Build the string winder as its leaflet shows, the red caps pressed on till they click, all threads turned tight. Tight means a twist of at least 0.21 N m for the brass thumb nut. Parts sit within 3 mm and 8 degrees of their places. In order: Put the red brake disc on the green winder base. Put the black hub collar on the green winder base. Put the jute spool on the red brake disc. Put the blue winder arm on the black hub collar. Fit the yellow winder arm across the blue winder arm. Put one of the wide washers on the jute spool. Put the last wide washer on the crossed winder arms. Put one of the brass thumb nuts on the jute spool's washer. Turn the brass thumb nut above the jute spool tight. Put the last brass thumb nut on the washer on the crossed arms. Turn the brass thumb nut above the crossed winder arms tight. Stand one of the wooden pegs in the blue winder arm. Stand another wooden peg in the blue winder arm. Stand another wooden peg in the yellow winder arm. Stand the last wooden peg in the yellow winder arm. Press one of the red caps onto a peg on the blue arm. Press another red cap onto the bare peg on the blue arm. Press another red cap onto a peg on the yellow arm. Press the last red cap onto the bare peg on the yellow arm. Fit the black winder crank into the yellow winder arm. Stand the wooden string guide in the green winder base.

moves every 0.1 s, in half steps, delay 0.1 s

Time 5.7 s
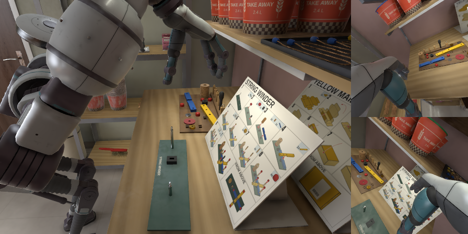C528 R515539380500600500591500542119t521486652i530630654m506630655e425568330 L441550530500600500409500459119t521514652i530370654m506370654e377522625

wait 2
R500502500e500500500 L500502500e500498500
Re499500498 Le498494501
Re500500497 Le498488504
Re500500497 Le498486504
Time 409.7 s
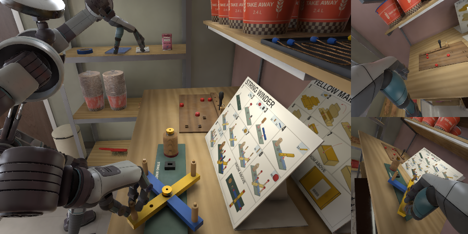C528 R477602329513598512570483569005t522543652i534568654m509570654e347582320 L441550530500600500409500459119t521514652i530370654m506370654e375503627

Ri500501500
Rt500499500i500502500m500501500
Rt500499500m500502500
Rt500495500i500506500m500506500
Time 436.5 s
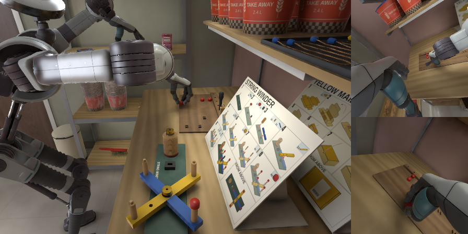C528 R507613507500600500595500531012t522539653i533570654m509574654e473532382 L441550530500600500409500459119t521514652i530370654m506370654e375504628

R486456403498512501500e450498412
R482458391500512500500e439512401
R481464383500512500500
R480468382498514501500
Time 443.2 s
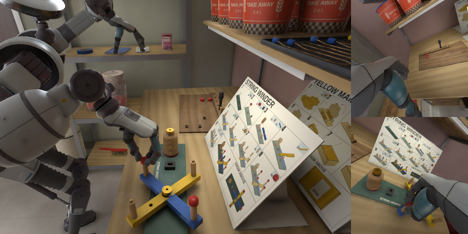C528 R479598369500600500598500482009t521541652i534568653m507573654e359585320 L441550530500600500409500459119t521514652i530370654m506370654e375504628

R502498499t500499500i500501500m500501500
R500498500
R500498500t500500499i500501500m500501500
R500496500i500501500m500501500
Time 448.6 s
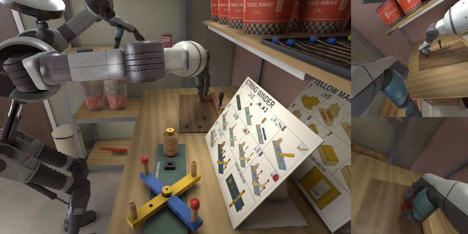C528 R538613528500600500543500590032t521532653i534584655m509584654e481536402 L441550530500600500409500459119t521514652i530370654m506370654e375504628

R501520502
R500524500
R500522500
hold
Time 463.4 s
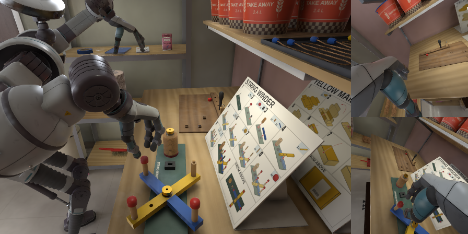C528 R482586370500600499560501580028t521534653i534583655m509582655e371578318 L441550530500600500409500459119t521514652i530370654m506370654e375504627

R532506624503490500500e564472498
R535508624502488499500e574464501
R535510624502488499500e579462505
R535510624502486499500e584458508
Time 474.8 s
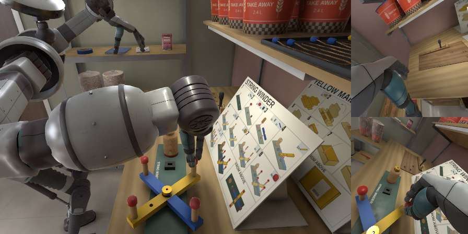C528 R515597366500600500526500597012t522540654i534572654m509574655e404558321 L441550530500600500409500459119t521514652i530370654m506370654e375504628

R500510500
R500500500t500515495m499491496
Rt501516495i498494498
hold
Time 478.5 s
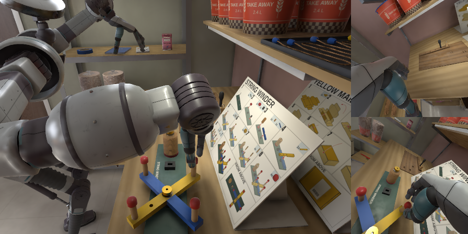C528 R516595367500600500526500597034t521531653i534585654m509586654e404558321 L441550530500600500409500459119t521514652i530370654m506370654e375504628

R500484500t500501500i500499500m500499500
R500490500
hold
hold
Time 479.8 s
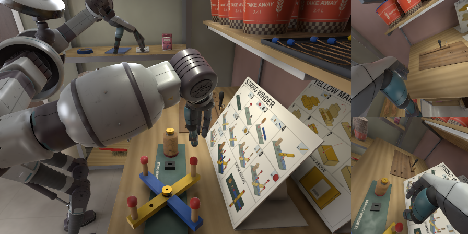C528 R521586385500600499545501589034t521531653i533585654m509586655e411555323 L441550530500600500409500459119t521514652i530370654m506370654e375504627

R532496607502530499500
R532498607502530499500
R534500607502530499500
R534500607502530499500
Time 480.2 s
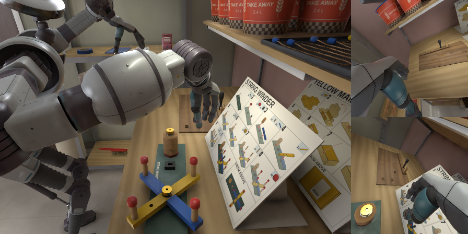C528 R528585407499600499564501577034t521531653i533585654m509586655e421551328 L441550530500600500409500459119t521514652i530370654m506370654e375504627

R536500609500528497500
R536500609500528497500
R536500609500528497500e572476548 Le498500501
R536498609500528497500
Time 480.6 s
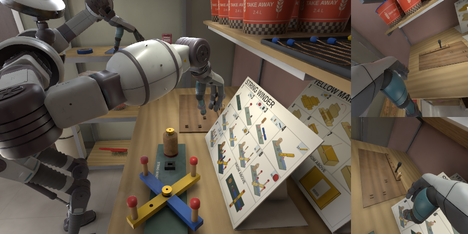C528 R535585430499600499579501562034t521531653i533585654m509586655e435544336 L441550530500600500409500459119t521514652i530370654m506370654e375503627

R536500609502528499500
R538496609502528499500
R540496608499526498500
R541496610499526498500e579470586
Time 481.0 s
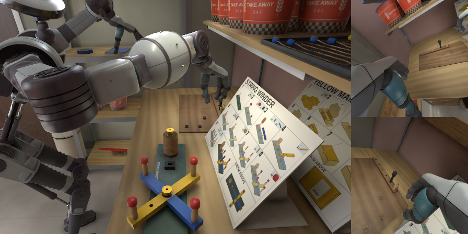C528 R542585453499600500589501545034t521531653i533585654m509586655e452537351 L441550530500600500409500459119t521514652i530370654m506370654e375503627

R542498607500526497500e575476591
R542504604500526497500e570480595
R539510594499524498500
R535512582499520498500
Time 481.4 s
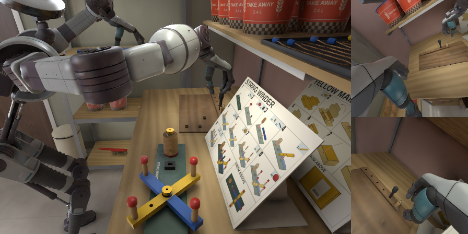C528 R551585476499600500596501527034t521531653i533585654m509586655e466532371 L441550530500600500409500459119t521514652i530370654m506370654e375503627

R529516564500514497500
R521518547500510497500
R515514529500508500500
R509510518
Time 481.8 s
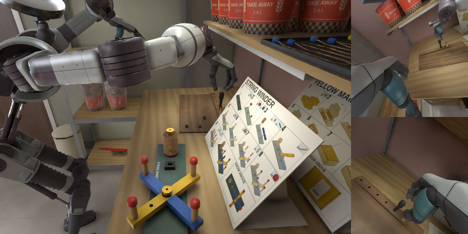C528 R556589489500600500598500517034t521531653i533585654m509586655e473531383 L441550530500600500409500459119t521514652i530370654m506370654e375503627

R506506508
hold
hold
hold
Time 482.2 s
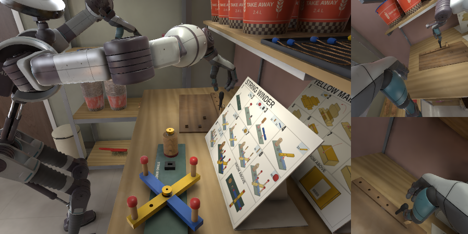C528 R557590490500600499599500516034t521531653i533585654m509586655e473531384 L441550530500600500409500459119t521514652i530370654m506370654e375503628

hold
R498510501
R497520502
R497530502e504516502
R500534503e504518502
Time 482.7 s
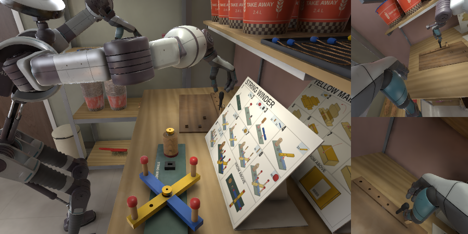C528 R557592490500600499599500516034t521531653i533585654m509586655e474532384 L441550530500600500409500459119t521514652i530370654m506370654e375503628

R500530500e502514499
R500518500
R500506500
hold
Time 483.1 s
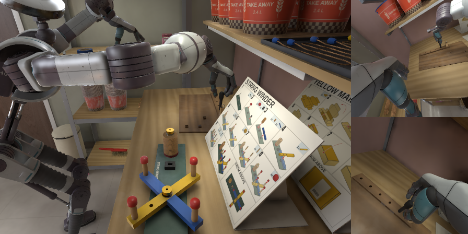C528 R557598491500600499599500516034t521531653i533585654m509586655e474534384 L441550530500600500409500459119t521514652i530370654m506370654e375503628

hold
hold
Rt500502500i500499500m500498500
Rt500505500i500496500m500495500
Rm500495500
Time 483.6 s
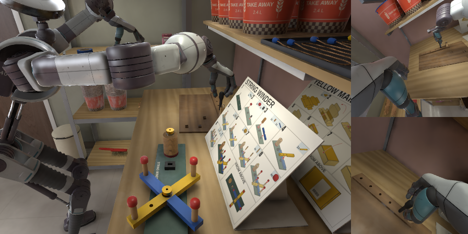C528 R557598491500600499599500516031t522532653i533584654m509584655e474534384 L441550530500600500409500459119t521514652i530370654m506370654e375504628

Rt500504500i500496500m500495500
Rt500504500i500496500m500495500
Ri500496500m500495500
Rt500504500i500496500m500495500
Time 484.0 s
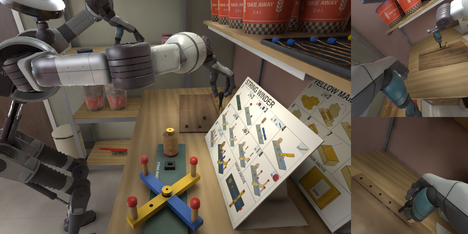C528 R557598491500600499599500516020t522537653i533579654m509577655e474534384 L441550530500600500409500459119t521514652i530370654m506370654e375504628

Rt500504500i500496500m500495500
Rt500499500i500496500m500500499
Ri500495500m500500499
Ri500495500
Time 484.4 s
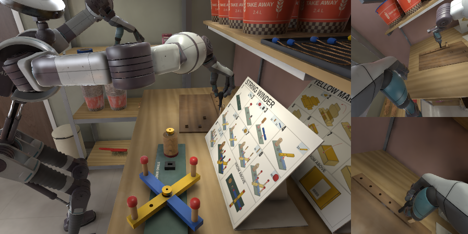C528 R557598491500600499599500516018t522537654i534574655m509576654e474534384 L441550530500600500409500459119t521514652i530370654m506370654e375504628

Rt500509498i500499499m499496499
Rt501515496i499498498m499493498
Rt501511498i499500499m500495499
Rt501510498i499496499
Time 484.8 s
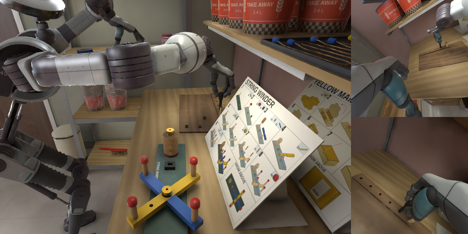C528 R557598491500600499599500516014t522540653i534575654m509575654e474534384 L441550530500600500409500459119t521514652i530370654m506370654e375504628

Rt500511498i499495499m500494498
Rt500512497i499494498m499493497
Ri499494498
hold
hold
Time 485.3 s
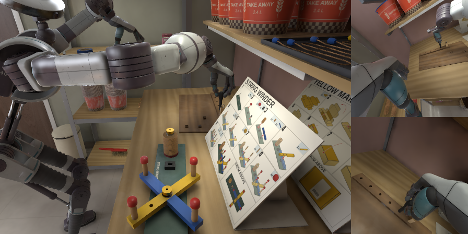C528 R557598491500600499599500516014t522540653i533574654m509575654e474534384 L441550530500600500409500459119t521514652i530370654m506370654e375504628

R500490500
R499480498
R494470492
R487468483
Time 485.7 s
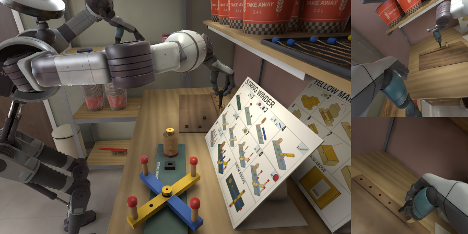C528 R556594490500600499599500516014t522540653i533574654m509575654e473533383 L441550530500600500409500459119t521514652i530370654m506370654e375504628

R472466461500502500500
R458468439e464502434
R449468413500500500500t500512496m500493497
R442474395t500514496i499493498m500492497
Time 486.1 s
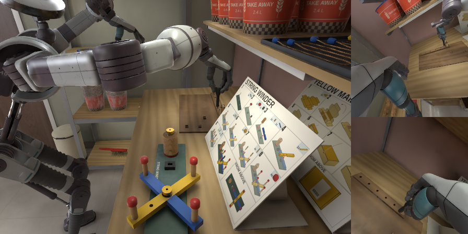C528 R549587478500600499599500516014t522540653i533574654m509575654e466532371 L441550530500600500409500459119t521514652i530370654m506370654e375503628

R441480387t500516495m500491496
R441486384501498502500i499492497
R441490381e415538402
R441494381500498503500
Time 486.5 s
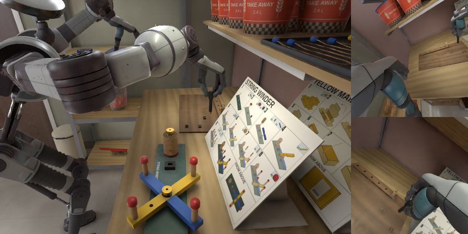C528 R536584454501600500599499517013t522540653i534574654m509575654e449537349 L441550530500600500409500459119t521514652i530370654m506370654e375503628

R443496380
R444494381498498501500
R444494381
R443494380
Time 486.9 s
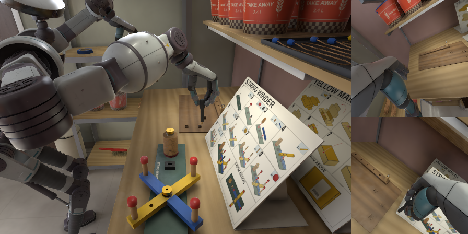C528 R525582428501600500598499518013t522540653i534574654m509575654e428546332 L441550530500600500409500459119t521514652i530370654m506370654e375503628

R443494380
R443494380
R444494381
R445494379500502503500
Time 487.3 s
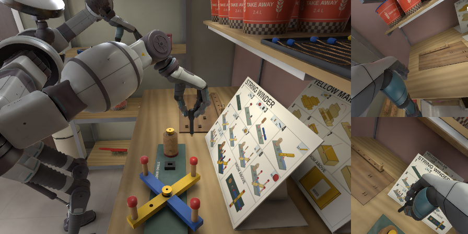C528 R513581403501600500598499518013t522540653i534574654m509575654e405558321 L441550530500600500409500459119t521514652i530370654m506370654e375503628

R446496380e402550477
R447496379498502501500e400546481
R446496377498502501500e405542487
R447496379
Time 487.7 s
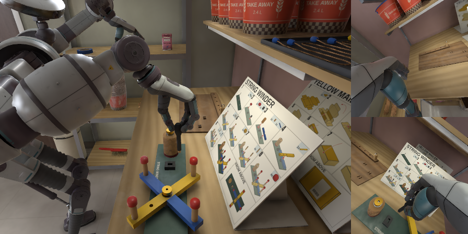C528 R502580377501600500599499517013t522540653i534574654m509575654e384568317 L441550530500600500409500459119t521514652i530370654m506370654e375503628

R447504379
R451508384
R457514392498502501500
R464518407e442518504
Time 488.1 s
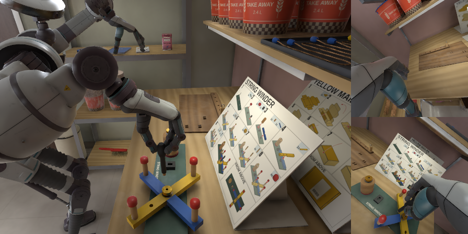C528 R491581353500600500599500516013t522540653i534574654m509575654e367578318 L441550530500600500409500459119t521514652i530370654m506370654e375504628

R474522427e455514504
R480522445e465512504
R488520464e478512504
R493514478
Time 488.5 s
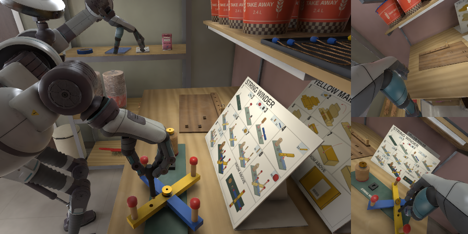C528 R487586340500600500599500516013t522540653i534574654m509575654e360580318 L441550530500600500409500459119t521514652i530370654m506370654e375504628

R498508491
hold
hold
hold
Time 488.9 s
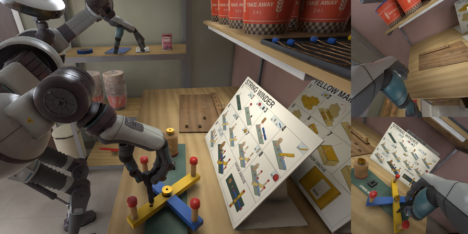C528 R486587339500600499599500516013t522540653i534574654m509575654e359581319 L441550530500600500409500459119t521514652i530370654m506370654e375503628

hold
R498500501
R500504503
R500506503
R500508503
R498510501
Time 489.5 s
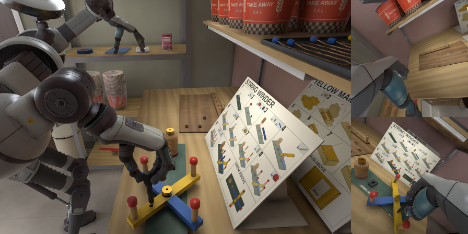C528 R486588339500600499599500516013t522540653i534574654m509575654e359581319 L441550530500600500409500459119t521514652i530370654m506370654e375503628

R500510500
R500510500
R500500500
hold
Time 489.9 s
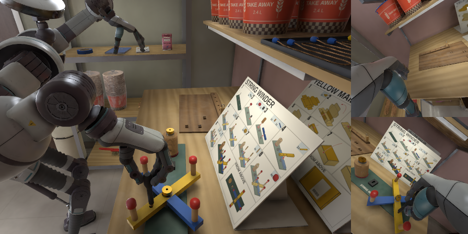C528 R486589339500600499599500516013t522540653i534574654m509575654e358582319 L441550530500600500409500459119t521514652i530370654m506370654e375503628

hold
hold
hold
hold
R500498500
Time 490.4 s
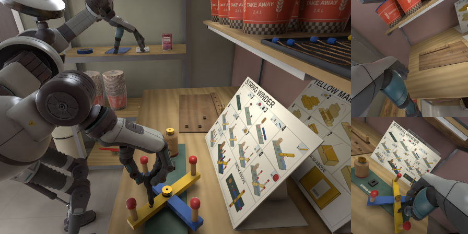C528 R486589339500600499599500516013t522540653i534574654m509575654e358582319 L441550530500600500409500459119t521514652i530370654m506370654e375503628

R500496500i498493498m499490496
R500496497
R498498494
hold
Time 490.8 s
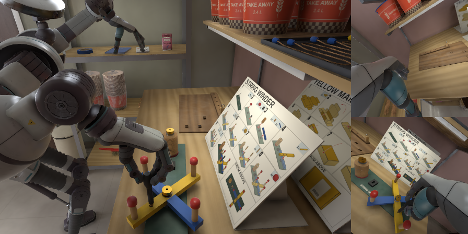C528 R486588339500600499599500516013t522540653i533574654m509574654e358582319 L441550530500600500409500459119t521514652i530370654m506370654e375503628

hold
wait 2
R500502500
R500506500
R500508500
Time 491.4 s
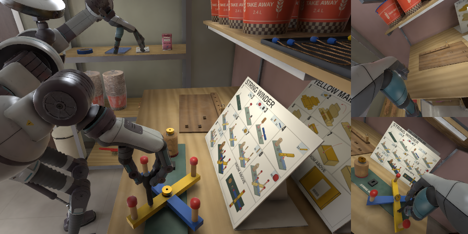C528 R486589338500600499599500516013t522540653i533574654m508574654e358582319 L441550530500600500409500459119t521514652i530370654m506370654e375503628

R500508500
R500500500
hold
hold
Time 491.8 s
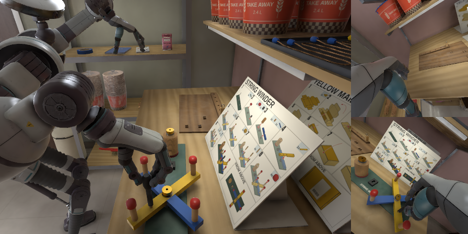C528 R486589339500600499599500516013t522540653i533574654m508574654e358582319 L441550530500600500409500459119t521514652i530370654m506370654e375503628

hold
hold
hold
R500498500
R500496500
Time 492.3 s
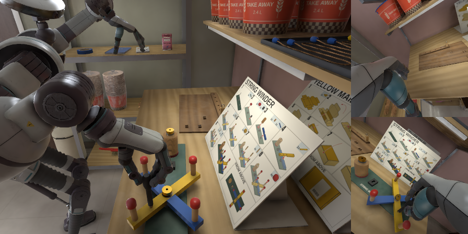C528 R486589338500600499599500516013t522540653i533574654m508574654e358582319 L441550530500600500409500459119t521514652i530370654m506370654e375503628

R501496502
R502498503
hold
hold
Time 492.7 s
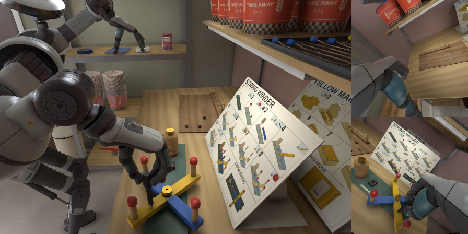C528 R486588339500600499599500516013t522540653i533574654m508574654e358582319 L441550530500600500409500459119t521514652i530370654m506370654e375503628

hold
R500502500
R500506500
R500508500
R500510500
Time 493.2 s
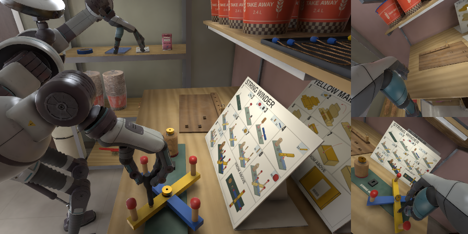C528 R486589339500600499599500516013t522540653i533574654m508574654e358582319 L441550530500600500409500459119t521514652i530370654m506370654e375503628

R500500500
hold
hold
hold
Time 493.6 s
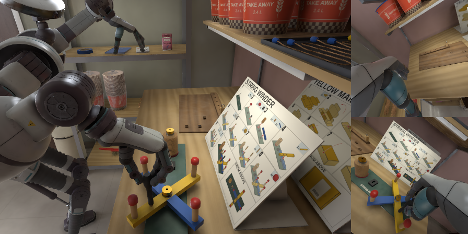C528 R486589339500600499599500516013t522540653i533574654m508574654e358582319 L441550530500600500409500459119t521514652i530370654m506370654e375503628

hold
hold
hold
hold
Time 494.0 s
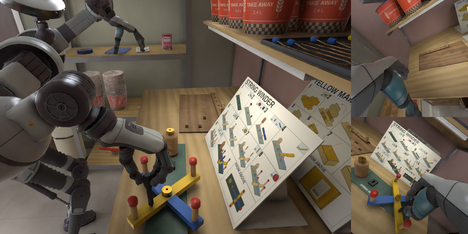C528 R486589339500600499599500516013t522540653i533574654m508574654e358582319 L441550530500600500409500459119t521514652i530370654m506370654e375503628

hold
Rt499516495
R500502500
R497504500
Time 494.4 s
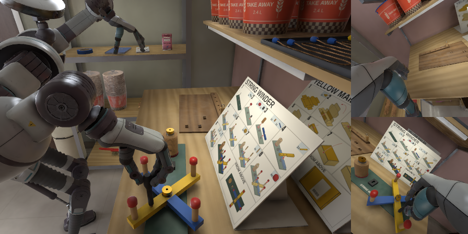C528 R486589339500600499599500516013t522540653i533574654m508574654e358582319 L441550530500600500409500459119t521514652i530370654m506370654e375503628

R497506500
R500508500
R500508500
R500506500
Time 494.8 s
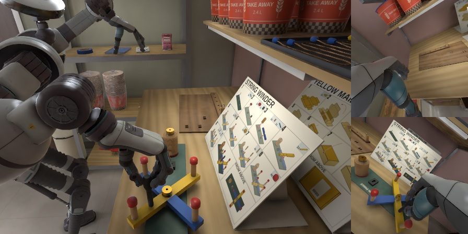C528 R486591339500600499599500516013t521540653i533574654m508574654e357583319 L441550530500600500409500459119t521514652i530370654m506370654e375503628

R500504500
hold
hold
R497500502
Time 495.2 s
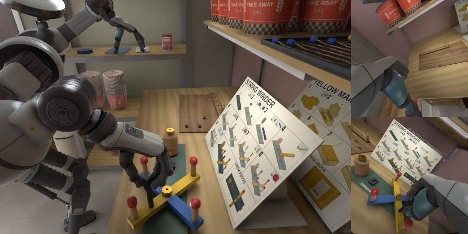C528 R486591339500600499599500516013t521540653i533574654m508574654e357583319 L441550530500600500409500459119t521514652i530370654m506370654e375503628

R495500506
R491500515
R487500523
R486500528
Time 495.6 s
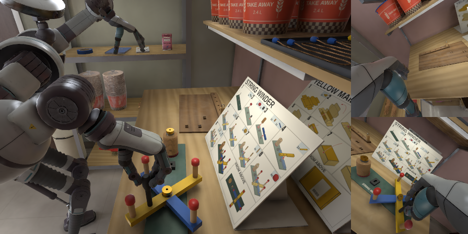C528 R484591342500600499599500516013t521540653i533574654m508574654e356583320 L441550530500600500409500459119t521514652i530370654m506370654e375503628

R488500530
R494500528501498502500
R497500522
R499500516
